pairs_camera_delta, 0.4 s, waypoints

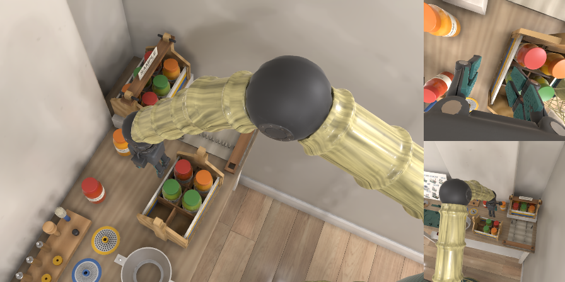R -172 65 1151, -2 41 91, 90 40 -16, 58. Camera 2003, 4 -43 -90

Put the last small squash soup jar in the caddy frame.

position x=-109 y=-95 z=+57 rotation rx=+4.8 ry=-1.6 rz=-7.1
